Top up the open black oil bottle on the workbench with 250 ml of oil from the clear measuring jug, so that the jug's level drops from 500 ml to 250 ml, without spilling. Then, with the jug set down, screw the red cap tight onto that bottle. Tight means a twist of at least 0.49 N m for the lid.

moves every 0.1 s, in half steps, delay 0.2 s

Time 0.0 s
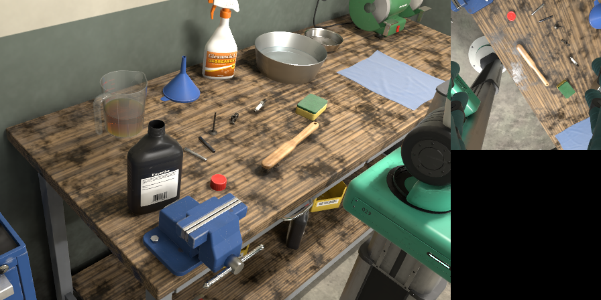C537 R544570483486599507471489595126t518426647i518574647m482574647r482426647e609523429

hold
R496504501501502502500
R489512505502504503500
R477528512504506505500
R463544517504510509500
R449560522506516515500
R438574527508520519500
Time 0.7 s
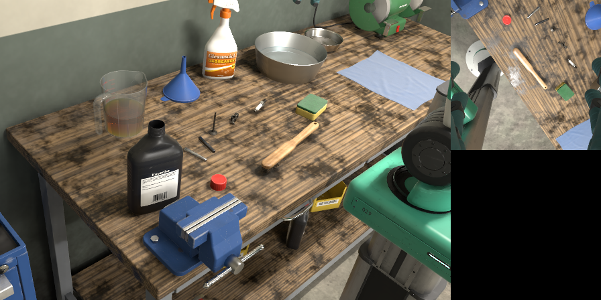C537 R540574484483598510475486596126t518426647i518574647m482574647r482426647e608523430

R433586531511522522500
R429592531510522525500
R431594530509522526500
R432596532507522527500
R432598532508522529500
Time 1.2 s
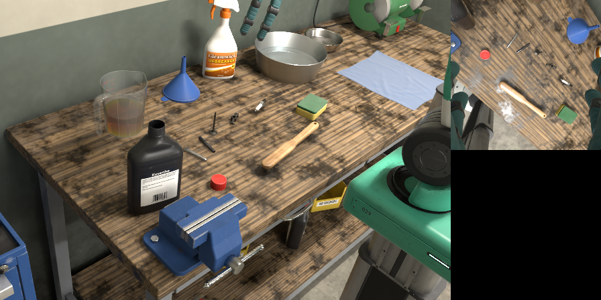C537 R521599493467592523500476597126t518426647i518574647m482574647r482426647e601525435

R432598529508520531500
R433598526506518535500
R434600528505520538500
R434602528505520541500
R432602525503516545500
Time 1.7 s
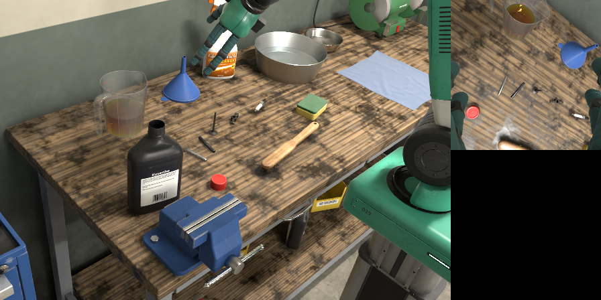C537 R502625502448577536526474593126t518426647i518574647m482574647r482426647e584530446

R434600521499514547500
R438600520497512551500
R448590517498510548500
R464576511498506541500
R477556506498504531500
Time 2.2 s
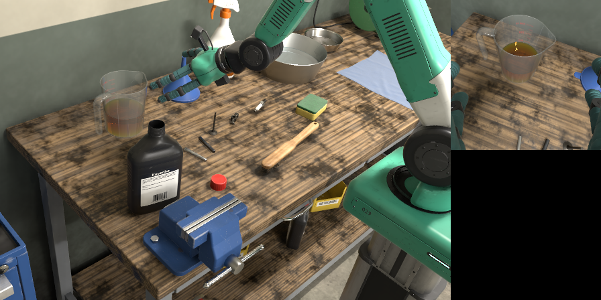C537 R485650508426551544546491588126t518426647i518574647m482574647r482426647e558550463

R488536504498502521500
R492520503499502513500
hold
hold
hold
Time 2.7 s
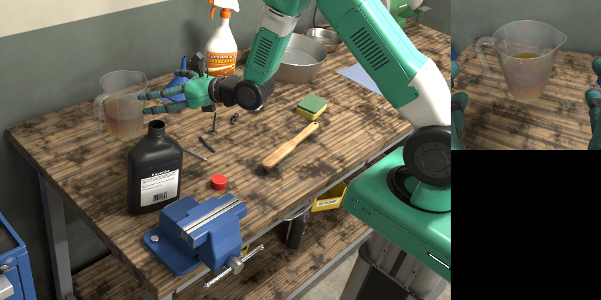C537 R481659509419538545549500587126t518426647i518574647m482574647r482426647e549562469

R500502500
R495510504
R489522505
R479540512
R470556517
R462570522
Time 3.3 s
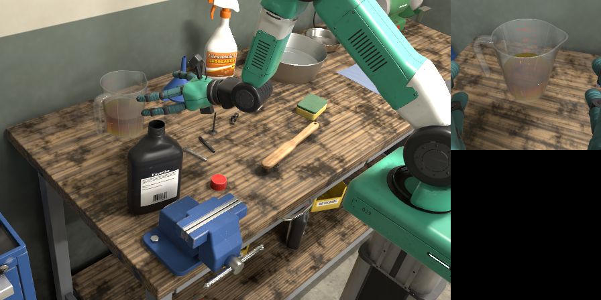C537 R480661510419538545549500587126t518426647i518574647m482574647r482426647e547564470

R458574523
R454564526
R454550526
R458534523
R459520522
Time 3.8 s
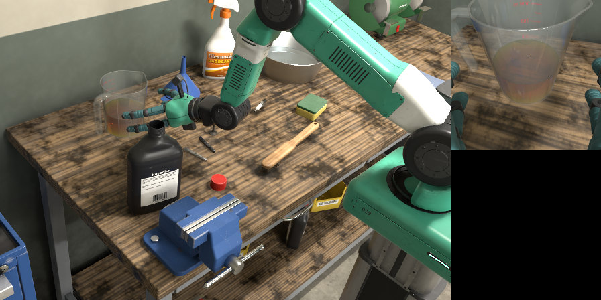C537 R469678516419538545549500587126t518426647i518574647m482574647r482426647e539582475

R462510522
R467504519
R473500514
R481496511
R490496507
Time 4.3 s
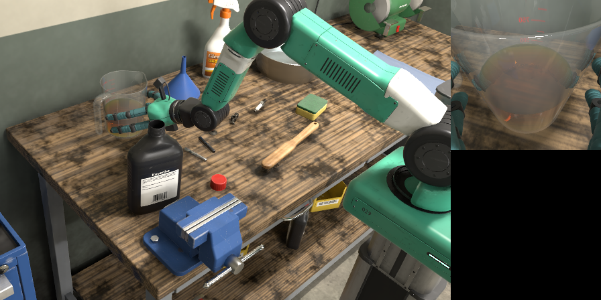C537 R458684522419538545549500587126t518426647i518574647m482574647r482426647e535592476

hold
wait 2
Rt500505500i500495500m500495500r500505500
hold
hold
Rt500503500i500502500m500496500r500504500
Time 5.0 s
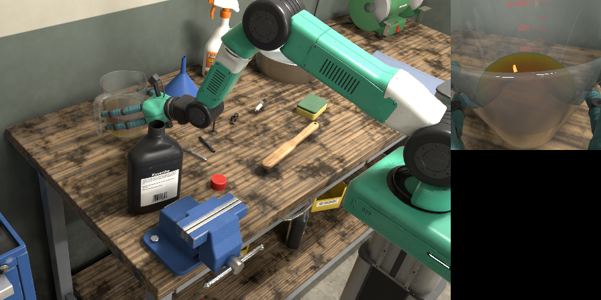C537 R456683523419538545549500587126t518429647i518571647m482571647r482429647e535592476

R499500498t500503500i500502500m500496500r500504500
Rt500503500m500496500r500504500
Rt500503500m500496500r500504500
Rt500503500m500496500r500504500
Rm500499500r500504500
Rt500502500m500501500r500504500
Rt500502500r500504500
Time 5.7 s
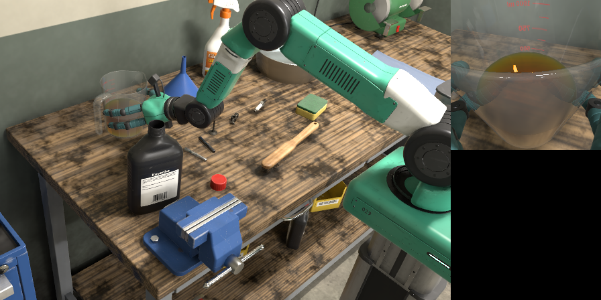C537 R456683523419538545549500587119t518437647i518572646m482564647r482439647e535592476

Rt500502500r500504500
Rt500498500r500504500
Rt500503501i500491503m500492502r500507501
Rt500517502i500471506m500472503r500526501
Rt500530501i500452504m500454499r500544496
Rt500533499i500448501m500449496r500550493
Rt500533499i500450501
R500496500i500452501m500451496
R499486498
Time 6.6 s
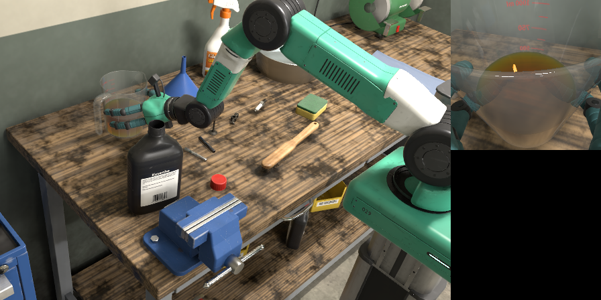C537 R456683523419538545549500587111t518439647i518566648m482561648r482443647e535592476

R499472498
R499452496
R502436489
R500424480501502502500
R500416466501508502500
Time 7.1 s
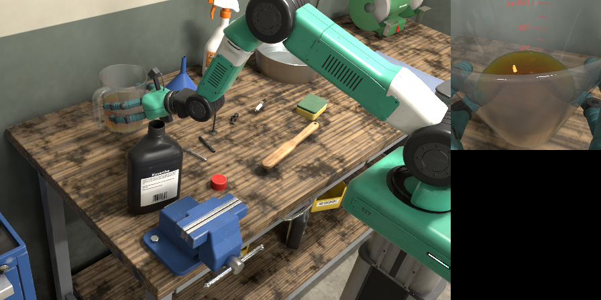C537 R456675522419538545549500587111t518439647i518566648m482561648r482443647e537584474

R499408451500516500500
R497408441500526500500
R494418437501534502500
R493434436500540500500
R493448439500542500500
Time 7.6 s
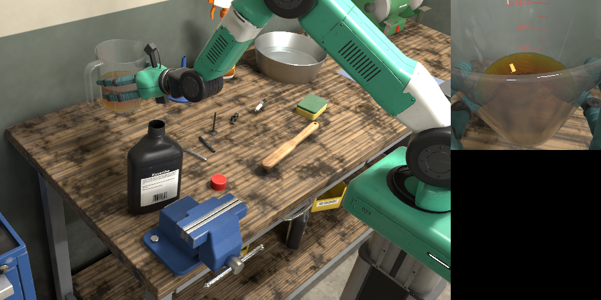C537 R455652510428537559564500577111t518439647i518566648m482561648r482443647e539566457

R492458441500542500500
R492464444500542503500
R491472443497540507500t500534499i500454501
R490478445495540511500
R489480447494538516500
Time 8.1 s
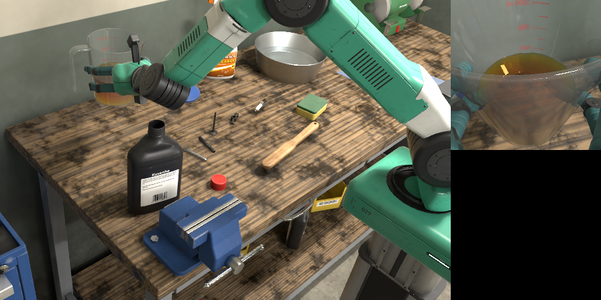C537 R454642496452537580586502551111t518439647i518566648m482561648r482443647e536563440

R490484448497536520500
R488486449498536521500
R487488448498534524500
R489490447499530526500
R491492447501530529500
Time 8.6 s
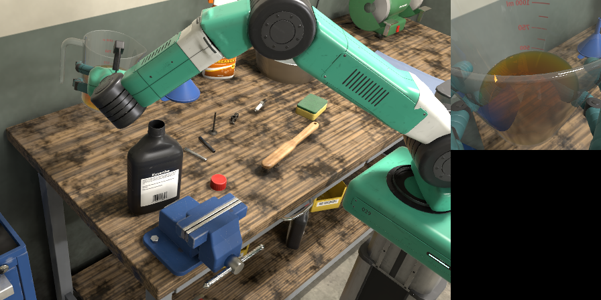C537 R452637481478535591597521515111t518439647i518566648m482561648r482443647e528573425

R491494447502528530500
R490496445505526531500
R491498447505522531500
R496500454507516530500
R502502462507510527500
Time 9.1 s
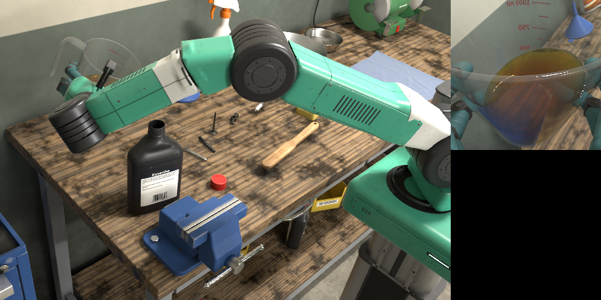C537 R450636468492530595589544493111t518440647i518566648m482561647r482443647e523584417

R505506472506504523500
R506506481504502516500
R507506490503500510500
R508504494502500506500
hold
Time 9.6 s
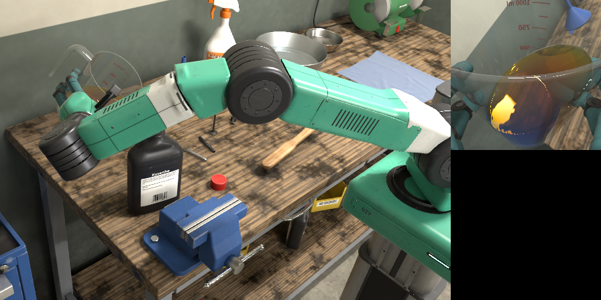C537 R450638460493524597578562490111t518440647i518566647m482561647r482444647e522590411

R502498499501500502500
hold
hold
hold
hold
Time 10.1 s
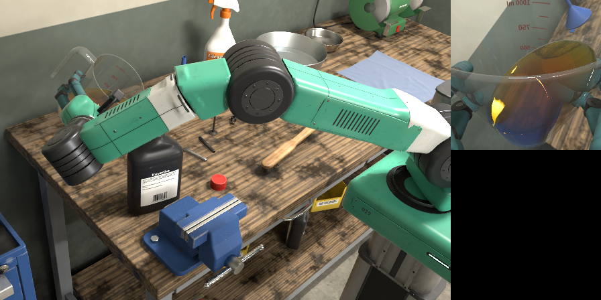C537 R451639460493523597576564490111t518440647i518566647m482561647r482444647e522590410

hold
hold
hold
hold
hold
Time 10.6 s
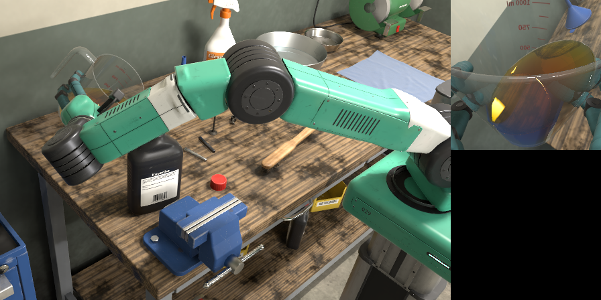C537 R451639460493523597576564490111t518440647i518566647m482561647r482444647e522590410

hold
R505496496501500504500
R509494496503500510500
R514492495503500515500
R518492497504500516500
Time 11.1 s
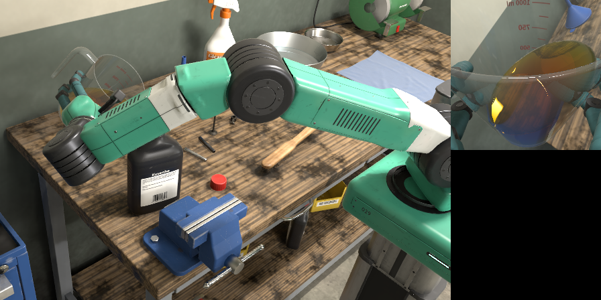C537 R451638459492523597575566491111t518440647i518566647m482561647r482444647e522589410

R518492497504500516500
R515494497503500515500
R510494497503500515500
R508494497504502512500
R503494498503502508500
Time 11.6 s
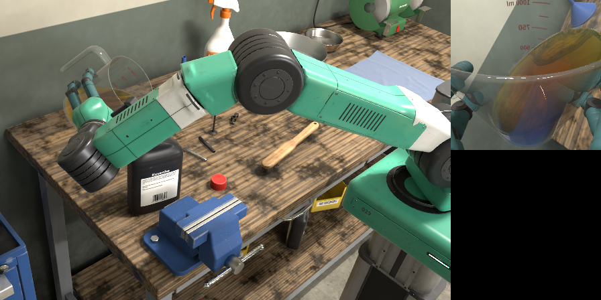C537 R455637459489518598565576493111t518440647i518566647m482561647r482444647e524585409

R502496499502500506500
R502494499502500506500
R503494500502500506500
R502496499501500504500i499454502m499451496r499549493
R502496499501500504500
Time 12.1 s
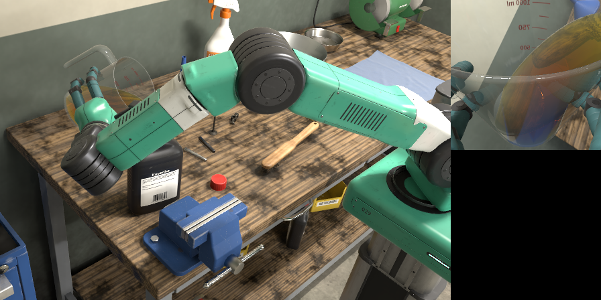C537 R456636458488515598559581495111t518440647i518566647m482561647r482444647e525584408

hold
R502496499502500503500
R503496500502500503500
R503496500501500504500
hold
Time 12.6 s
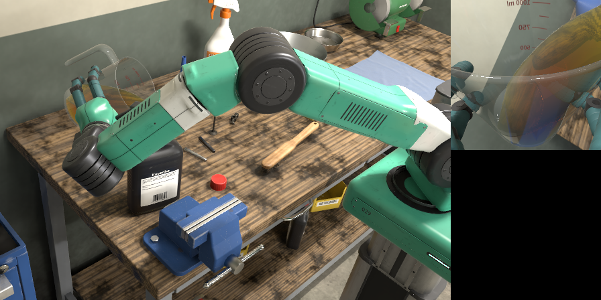C537 R456636458488514598556583495111t518440647i518567647m482561647r482444647e525584408

R500496500501500502500
R500496500501500502500
hold
hold
R502498499501500502500
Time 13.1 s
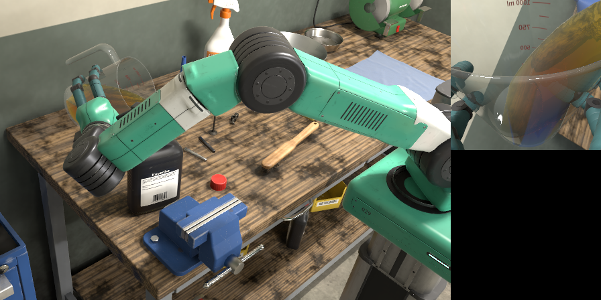C537 R456635458487513598554584496111t518440647i518567647m482561647r482444647e525584408

hold
hold
R502496499
R502496499501500502500
Rt501533499i499455502m499450496r499549493
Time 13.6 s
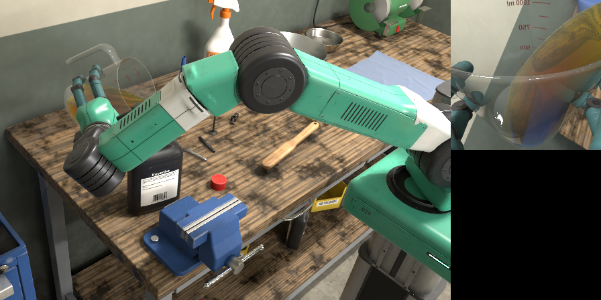C537 R456635458487513598554584496111t518440647i518567647m482561647r482444647e525584408

hold
hold
R500496500500500503500
hold
R503496500
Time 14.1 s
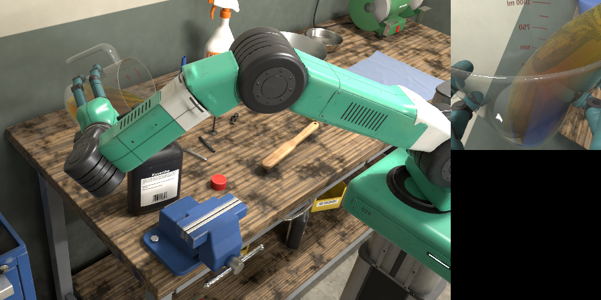C537 R456635458487512598553585496111t519440647i518567647m482561647r482444647e525584408

hold
hold
R500496500501500502500
hold
hold
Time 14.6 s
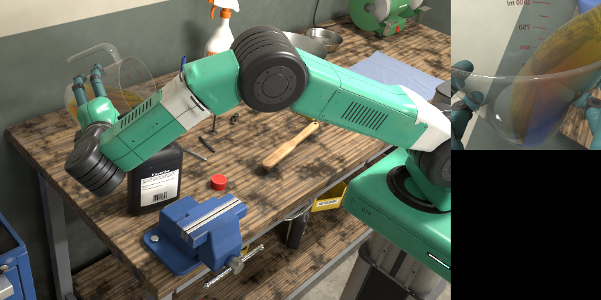C537 R456635458487512598552585496111t519440647i518567647m482561647r482444647e525583408

R502498499
R502498499501500502500
hold
hold
hold
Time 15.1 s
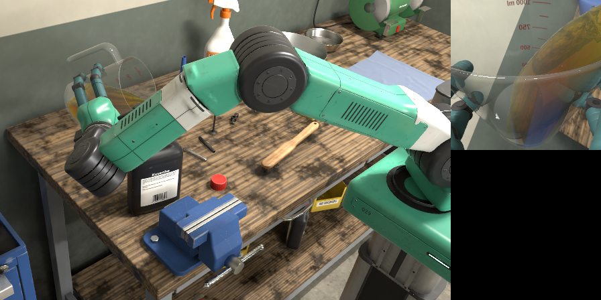C537 R456635458487512598551586497111t519440647i518567647m482561647r482444647e525583408

hold
R502496499500500503500
hold
hold
hold
